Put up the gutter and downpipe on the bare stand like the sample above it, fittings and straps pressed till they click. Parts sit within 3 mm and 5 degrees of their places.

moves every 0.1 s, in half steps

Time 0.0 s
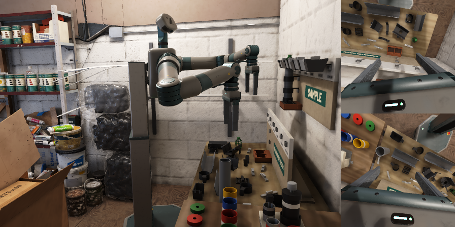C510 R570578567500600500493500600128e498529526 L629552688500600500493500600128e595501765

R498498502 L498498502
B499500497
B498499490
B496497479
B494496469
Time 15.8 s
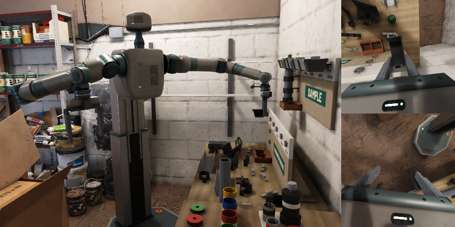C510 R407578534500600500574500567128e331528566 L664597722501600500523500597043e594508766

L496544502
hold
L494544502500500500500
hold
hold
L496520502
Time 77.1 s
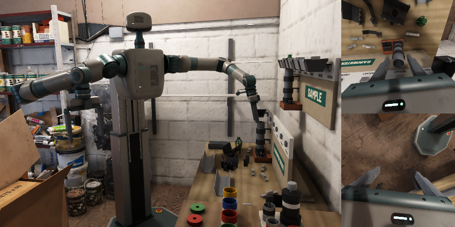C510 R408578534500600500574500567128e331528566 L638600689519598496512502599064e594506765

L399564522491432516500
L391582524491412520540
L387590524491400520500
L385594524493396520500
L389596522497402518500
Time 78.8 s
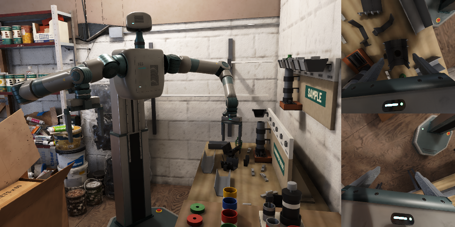C510 R408578534500600500574500567128e331528566 L600635697499600500418499557104e595514762

hold
hold
L500516502500502498500
L502532500
L502542500
L502540500
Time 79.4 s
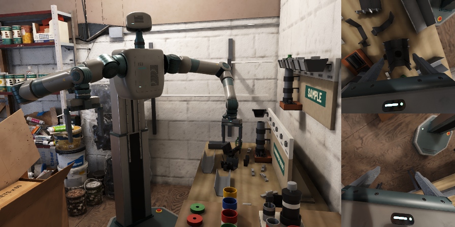C510 R408578534500600500574500567128e331528566 L601640696500600500418500558104e596516760

L502534502
L500528502
L500518500
L498508502
hold
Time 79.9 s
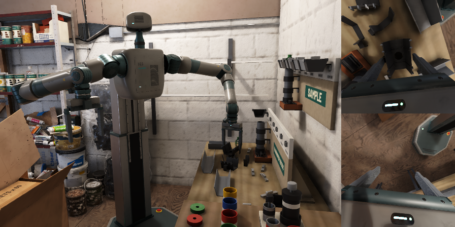C510 R408578534500600500574500567128e331528566 L601646696500600500418500558104e597519757

L500498502498500500473
hold
hold
hold
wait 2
L500472500500500500490
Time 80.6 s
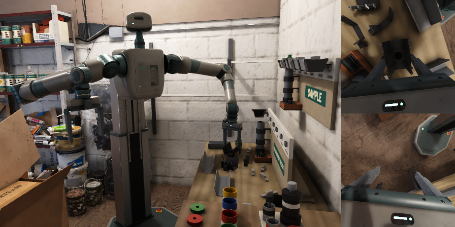C510 R408578534500600500574500567128e331528566 L601646697500600500418500558085e597519757

L502444500500498500500
L512406499500494500500
L520384497500490500500
L530368496500484500500
L534364496500480500500
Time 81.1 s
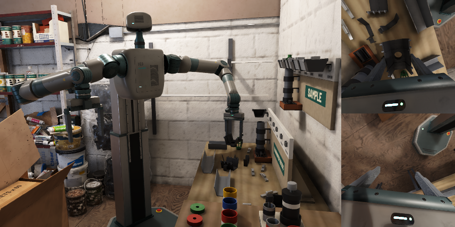C510 R408578534500600500574500567128e331528566 L605626696500600500415500553085e593511766

L536362494500478500500
L538364494500478500500
L546366493500476500500
L557372491500476500500
L575386486500478500500
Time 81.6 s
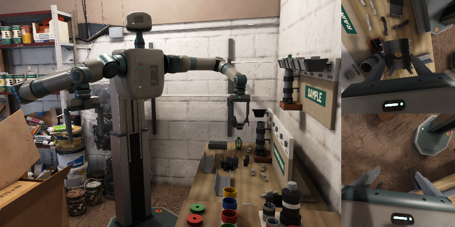C510 R408578534500600500574500567128e331528565 L615596694500600500407500537085e589505772

L589404483500480500500
L607434478500482500500
Re500498498 L613462476500484498500e537496440
L599488477500488498500
L577502484
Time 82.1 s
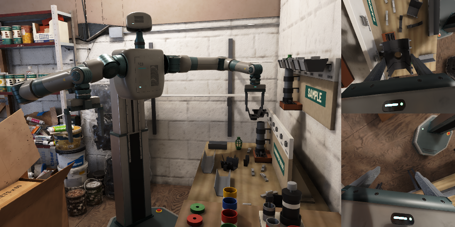C510 R408578534500600500574500567128e331528565 L635582690499600499403499525085e595504763

L542506492
hold
hold
hold
hold
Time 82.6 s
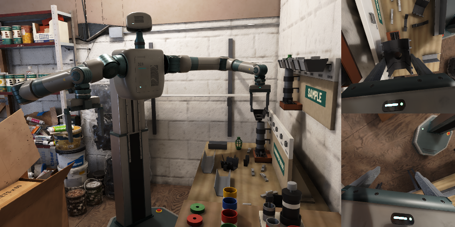C510 R408578534500600500574500567128e331528566 L643583688500600500403500523085e597504759

hold
hold
hold
hold
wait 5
L508496498500498498500
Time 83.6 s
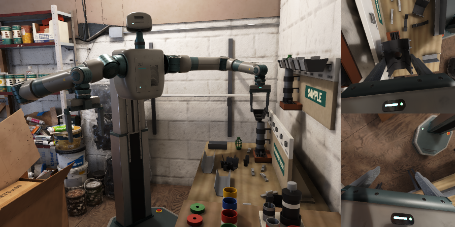C510 R408578534500600500574500567128e331528566 L643583688500600500403500523085e597504759

L516498497500498496500
L518504497
L512510499
L504518500
L500522500
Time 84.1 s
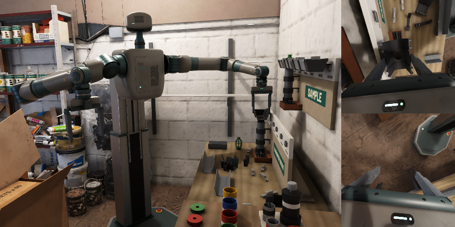C510 R408578534500600500574500567128e331528566 L646586687502600500402502522085e598504758

L498526502
L498528502
L498530502
L498532502
L498532502
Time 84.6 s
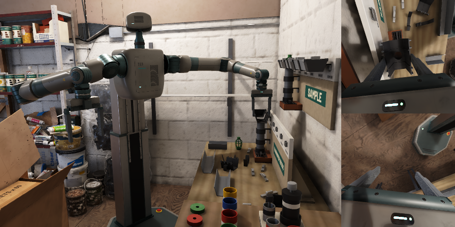C510 R407578534500600500574500567128e331528566 L646591687502600500402502522085e599506757

L498542502
L496544502
hold
hold
L496520504
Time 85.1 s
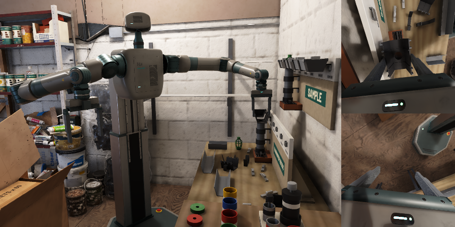C510 R407578534500600500574500567128e331528565 L647591687503600499402503522085e599506756

L496502504502500502510
L496498504
hold
L500496502
L498492502
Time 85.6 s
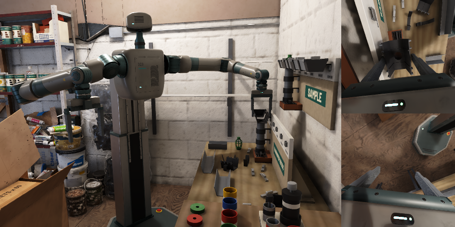C510 R408578534500600500574500567128e331528565 L646591687502600500402502522095e599506756

L496472502
L492450500
L475440485
L450444467
L419458445
